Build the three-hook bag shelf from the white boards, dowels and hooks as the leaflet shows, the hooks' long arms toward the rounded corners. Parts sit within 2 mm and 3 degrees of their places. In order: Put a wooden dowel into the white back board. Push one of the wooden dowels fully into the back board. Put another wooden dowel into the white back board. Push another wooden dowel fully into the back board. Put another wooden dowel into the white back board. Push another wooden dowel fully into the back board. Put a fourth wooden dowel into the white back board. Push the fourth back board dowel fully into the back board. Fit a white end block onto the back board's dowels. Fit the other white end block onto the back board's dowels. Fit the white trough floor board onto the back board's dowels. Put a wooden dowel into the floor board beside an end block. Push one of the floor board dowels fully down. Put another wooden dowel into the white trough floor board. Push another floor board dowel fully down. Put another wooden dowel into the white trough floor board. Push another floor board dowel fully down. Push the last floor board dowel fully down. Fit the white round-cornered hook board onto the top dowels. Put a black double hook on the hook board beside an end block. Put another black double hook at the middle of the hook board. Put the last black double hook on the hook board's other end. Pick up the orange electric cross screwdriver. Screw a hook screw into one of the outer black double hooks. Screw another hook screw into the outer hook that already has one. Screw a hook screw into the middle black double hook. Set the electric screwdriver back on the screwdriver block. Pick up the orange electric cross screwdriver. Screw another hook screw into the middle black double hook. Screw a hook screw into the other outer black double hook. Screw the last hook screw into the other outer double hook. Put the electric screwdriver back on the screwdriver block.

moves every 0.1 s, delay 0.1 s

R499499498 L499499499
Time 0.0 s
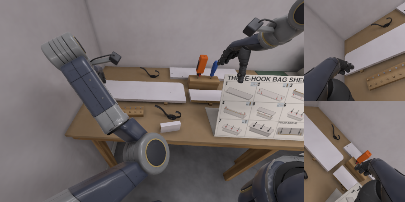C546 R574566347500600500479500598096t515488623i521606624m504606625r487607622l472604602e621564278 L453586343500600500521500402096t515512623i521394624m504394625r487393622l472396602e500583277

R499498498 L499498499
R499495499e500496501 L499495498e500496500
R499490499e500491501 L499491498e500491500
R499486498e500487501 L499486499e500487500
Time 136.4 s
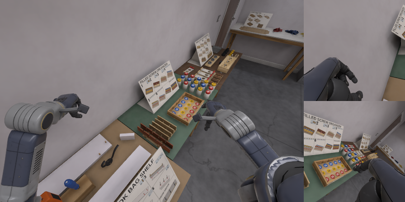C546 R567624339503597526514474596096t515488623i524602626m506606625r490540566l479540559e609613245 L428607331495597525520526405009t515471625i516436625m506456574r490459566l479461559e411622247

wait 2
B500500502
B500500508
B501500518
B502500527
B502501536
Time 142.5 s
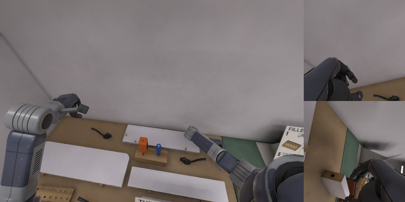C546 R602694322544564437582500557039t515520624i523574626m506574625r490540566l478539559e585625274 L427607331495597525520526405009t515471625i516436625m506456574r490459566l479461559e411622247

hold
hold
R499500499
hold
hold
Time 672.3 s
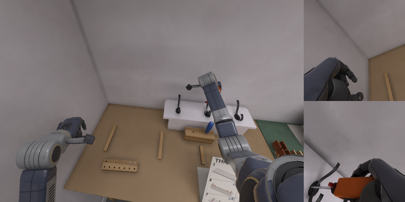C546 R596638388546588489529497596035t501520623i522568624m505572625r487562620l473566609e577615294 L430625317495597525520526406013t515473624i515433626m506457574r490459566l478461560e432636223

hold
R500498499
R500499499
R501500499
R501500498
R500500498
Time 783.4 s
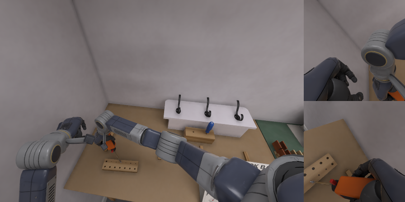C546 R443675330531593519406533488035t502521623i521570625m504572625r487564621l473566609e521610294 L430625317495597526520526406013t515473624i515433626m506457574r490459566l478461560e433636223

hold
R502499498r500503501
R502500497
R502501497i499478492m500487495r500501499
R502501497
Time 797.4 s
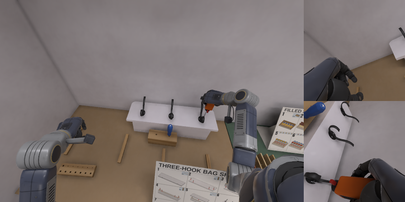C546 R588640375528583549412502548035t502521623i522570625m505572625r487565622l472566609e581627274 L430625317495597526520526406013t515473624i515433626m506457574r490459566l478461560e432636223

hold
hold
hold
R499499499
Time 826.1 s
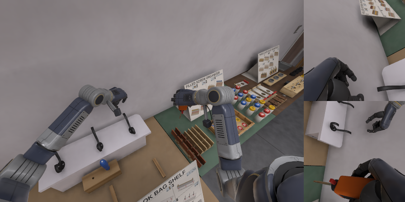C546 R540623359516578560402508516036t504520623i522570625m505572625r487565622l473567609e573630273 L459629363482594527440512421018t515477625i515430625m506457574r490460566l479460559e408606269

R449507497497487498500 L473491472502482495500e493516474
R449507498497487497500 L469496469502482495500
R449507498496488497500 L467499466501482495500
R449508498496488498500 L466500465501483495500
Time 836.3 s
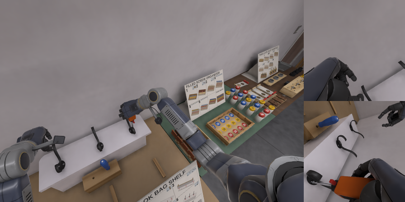C546 R473640354476583551411503455035t503520623i521570625m505572625r487566622l473566609e557622292 L400625305486597521551525418018t515477625i515430625m506457574r490460566l479460559e433636217

hold
hold
R501500499i499478492r501497499
R501502499t512537488i499477492r501499501
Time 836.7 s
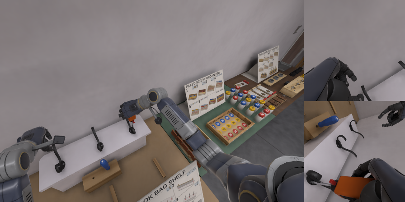C546 R473640354477583551411503455035t503520623i521570625m506572625r487563620l473566609e557622292 L400625305486597521551525418018t515477625i515430625m506457574r490460566l479460559e433636217

R501505499
R500507499499500500500r500501501
R501507499r499504501
hold
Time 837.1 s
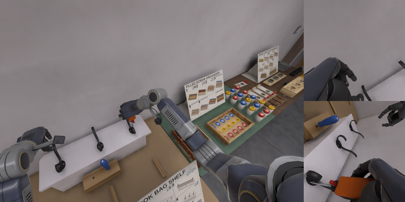C546 R473641355476582551411502454035t501521623i522569625m506572624r488564622l473567609e557623292 L400625305486597521551525418018t515477625i515430625m506457574r490460566l479460559e433636218

Rt515537489r500501500l500501500
Rr500497499
hold
hold
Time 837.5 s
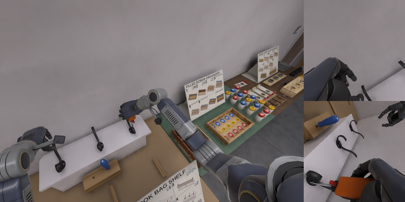C546 R473641355476582551411502454035t501521623i522569625m506572624r488565622l473567609e557623292 L400625306486597521551525418018t515477625i515430625m506457574r490460566l479460559e433636218

Rt516537489r500501500l500499500
hold
hold
Rr500499499
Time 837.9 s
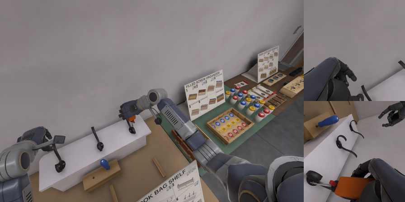C546 R473641355476582551411502454035t501521623i522569625m506572624r487565621l473567609e557623292 L400625306486597521551525418018t515477625i515430625m506457574r490460566l479460559e433636218

hold
Rr500497499l501500500
hold
hold
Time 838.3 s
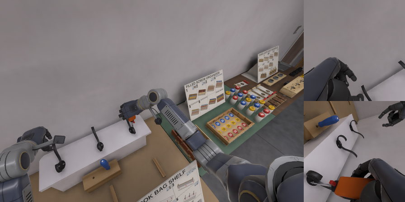C546 R473641355476582551411502454035t501521623i522569625m506572624r487563620l473567609e557623292 L400625305486597521551525418018t515477625i515430625m506457574r490460566l479460559e433636218

Rt517537488m499486495r500501501l500499500
hold
Rr500502501
hold
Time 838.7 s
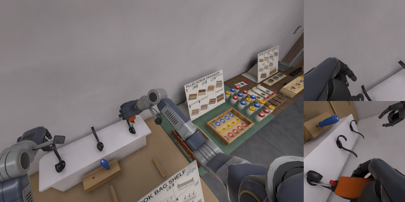C546 R473641355476582551411502454035t502521623i522569625m505572624r487564621l474566609e557623292 L400625305486597521551525418018t515477625i515430625m506457574r490460566l479460559e433636218

R501509499l500501500
R501515499
R502518498
R502518498t517539487i498482495m500489498l499499500
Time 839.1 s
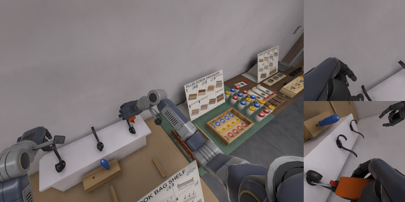C546 R472642355475582552411502454035t500520622i522568624m505572624r487565622l474567609e557623292 L400625306486597521551526418018t515477625i515430625m506457574r490460566l479460559e433636218

R503518500
R503518501
R503518501
hold
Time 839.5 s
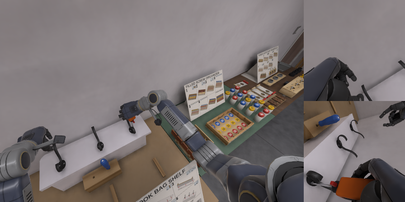C546 R472642356475581552411502454035t499521622i521569624m505572624r487565622l472567609e556623292 L400625306486597521551526418018t515477625i515430625m506457574r490460566l479460559e433636219

R503518500
hold
R503518499
hold
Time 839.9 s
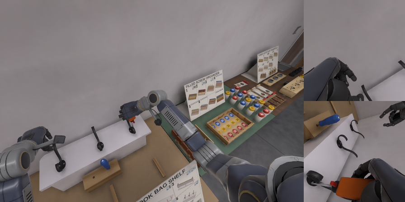C546 R472643356475582552411502454035t499521622i521569624m505572624r487565622l472567609e556623292 L400625306486597521551526418018t515477625i515430625m506457574r490460566l479460559e433636219

R503518500
hold
hold
R503518500
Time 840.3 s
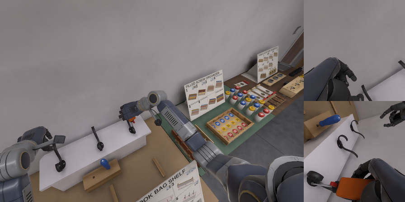C546 R472643356474582552411502454034t498521622i521568624m505572624r487565622l472567609e556623292 L400625306486597521551526418018t515477625i515430625m506457574r490460566l479460559e433636219

hold
hold
hold
R504518501
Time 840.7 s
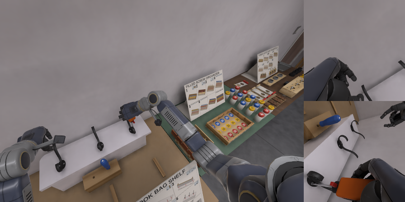C546 R472644356474582552412501453034t498521622i521568624m505572624r487565622l472567609e556623292 L400625306486597521551526418018t515477625i515430625m506457574r490460566l479460559e433636219

hold
hold
R503518500 L501500501
hold
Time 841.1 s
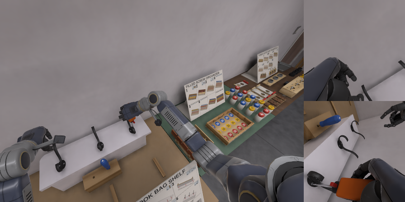C546 R472644356474582551412501453034t497521622i521568624m505572624r487565622l472567609e556623292 L400625306486597521551526418018t515477625i515430625m506457574r490460566l479460559e433636219

R504518501
hold
hold
hold
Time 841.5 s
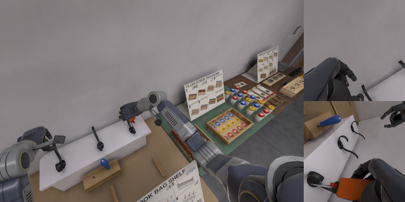C545 R472644356473582551412501452034t497521621i521568624m505572624r487565622l472567609e556623292 L400625306486597521551526418018t515477625i515430625m506457574r490460566l479460559e433636219

hold
hold
hold
hold
R504519501
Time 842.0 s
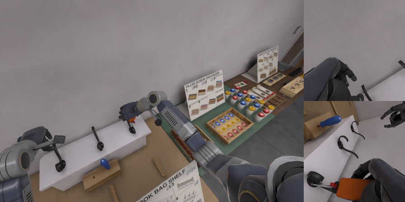C545 R472644356473581551412501452034t496521621i521568624m505572624r487565622l472567609e556623292 L400625306486597521551526418018t515477625i515430625m506457574r490460566l479460559e433636219

hold
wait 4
R504510501
R504501501
R504492502e503497505
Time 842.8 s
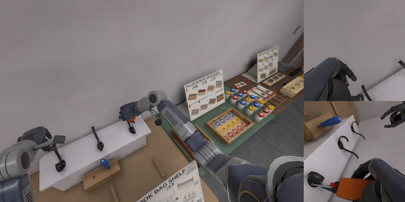C546 R472643355474582551412502452035t498521622i521568624m505572625r487565622l473567609e556623292 L400625306486597521551525418018t515477625i515430625m506457574r490460566l479460559e433636219

R503484500
R501475498t513538487i499479493r500499499l500501500
R500467497t509537488
R501458496500501500500t506536488r500499499
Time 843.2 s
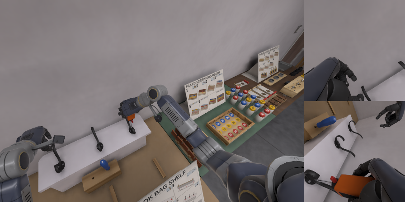C546 R473635354476583550411502454036t507521623i521572626m505573626r487565621l473567609e557621293 L400624305486597521551525418018t515477625i515430625m506457574r490460566l479460559e433635217

R499452495500502500500t506536488r501497499l500499500
R491457485
R483468473500502500500t506536488
R477483463
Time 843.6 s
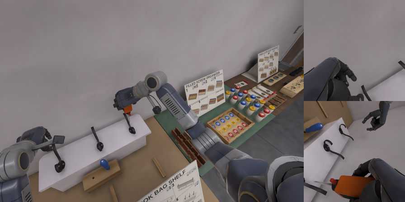C546 R470618350477583551410502456036t503521623i521571625m505573626r488564621l473566609e555615300 L400625305486597521551525418018t515477625i515430625m506457574r490460566l479460559e433635217

R476494460501501500500
R480499465500501500500t507536488m500487495l500501500
R486499475
R493499487t506536488
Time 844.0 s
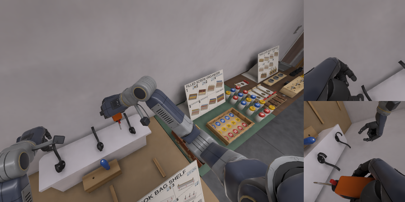C546 R461615335479583552409503458035t502521622i521571625m505573626r488564621l473567609e551616299 L401625305486597521551525418018t515477625i515430625m506457574r490460566l479460559e433635218

Rt506536488l500499500
hold
hold
hold
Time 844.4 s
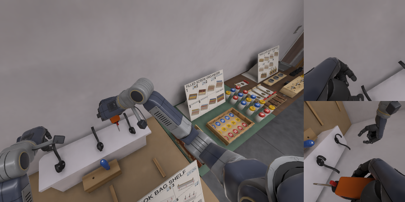C546 R460615334478583551409502458035t500521622i521570625m505573625r488564621l473567609e549616298 L400625305486597521551525418018t515477625i515430625m506457574r490460566l479460559e433635217

hold
Rt506536488i500480494r500498500l501499500 B498504500
R501499498501500500500 B491514500
B482526499
Rt506536488r500501501l501498500 B476537498
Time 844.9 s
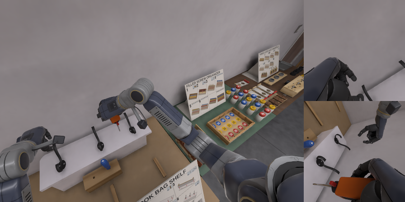C546 R459615333478583551409502458035t499521622i522569625m505573625r488564621l474567609e548616296 L400624305486597521551525418018t515477625i515430625m506457574r490460566l479460559e431635216

R494497491 B473543499
B473542499
Rr500502500l500499500 B477534499
R505500505 B485522499
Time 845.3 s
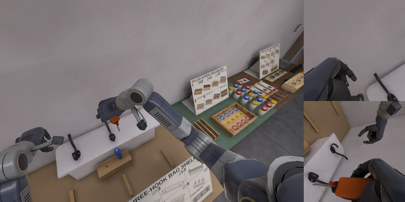C546 R460615333478583552409503458035t499521622i522569625m505572625r488565622l474567609e550617299 L400625305486597522552526418018t515477625i515430625m506457574r490460566l479460559e434636218

B494509500
Rr500497499
Rr500495498
hold
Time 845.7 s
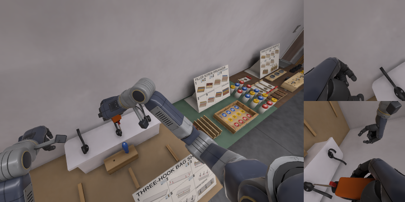C546 R461615335479583552409503458034t498521622i522569625m505572625r488566622l474568609e551617299 L402625306486597521551526418018t515477625i515430625m506457574r490460566l479460559e434635219

Rr500499500
hold
hold
Rt506536488r500501500
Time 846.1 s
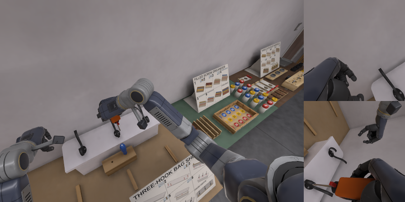C546 R460615333478583552409503458034t498521622i522569625m505572625r487564621l474568609e549617298 L400625305486597521551525418018t515477625i515430625m506457574r490460566l479460559e433635217

hold
hold
R495499487m500488496r500498500 L502499499
R486499473
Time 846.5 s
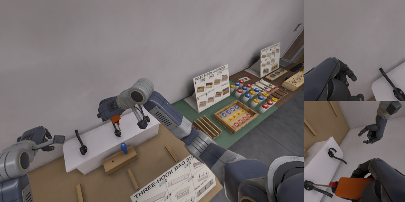C546 R460615334478583552409503458034t498521622i522569625m505572625r487564621l474568609e549617298 L401625305486597521551525418018t515477625i515430625m506457574r490460566l479460559e433635217

R480504463500501500500
R479513462r500503500
R484530472500501500500
R492545484500501500500
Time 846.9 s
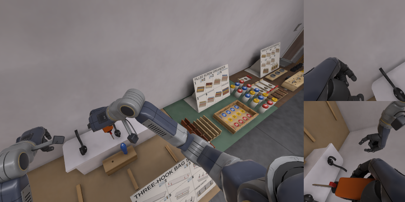C546 R452618321479583552409503459034t498521622i522568625m506572625r487564621l474568609e545619295 L400625305486597521551525418018t515477625i515430625m506457574r490460566l479460559e433635218

R497551490500501501500r501496499
R498551491500501501500
R497549491500501501500
R497544490r500499500
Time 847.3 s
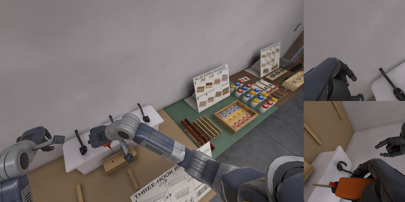C546 R449640315480583552408502461034t498521622i522568625m506572625r488564621l474568609e548628283 L400625305486597521551525418018t515477625i515430625m506457574r490460566l479460559e433635217

R498533492500501500500r500501500
R499521495
R500509498
Rr500497500
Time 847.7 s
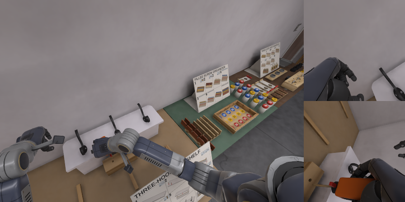C546 R447655313480583552408502462034t498521622i522568625m506572625r488564621l474568609e551632275 L400625305486597521551525418018t515477625i515430625m506457574r490460566l479460559e433635218

hold
hold
Rr500504501
hold
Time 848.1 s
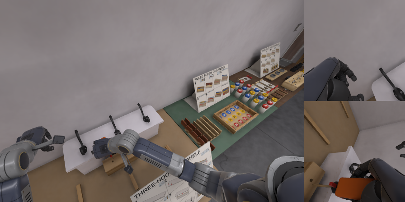C546 R447656313480583552408502462034t498521622i522568625m506572625r488563621l474568609e551632275 L400625305486597521551525418018t515477625i515430625m506457574r490460566l479460559e433635217

R501501497500500501500
R500504495499500503500r500498499
R500507495498500504500r500495498l501499500
R501507497499500503500
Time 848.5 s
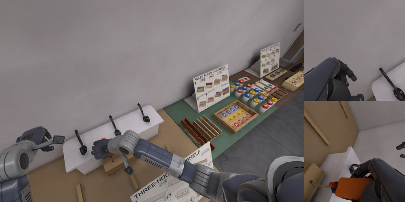C546 R447657312479583552408500462034t498521622i522568625m506572625r488566622l474568609e551633273 L400625305486597521551525418018t515477625i515430625m506457574r490460566l479460559e433635218

R502508498
R502508499r500500501l499499500
R501510499
R501513499
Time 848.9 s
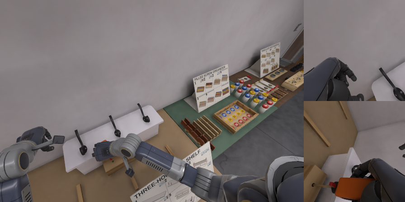C546 R447661311477583551408497462034t498521622i522568625m506572625r488563621l475569609e552634271 L400625305486597521551525418018t515477625i515430625m506457574r490460566l479460559e433635218

R501515498r500502500l500498500
R501515499
R501515498
R502516498r500498499l501498500
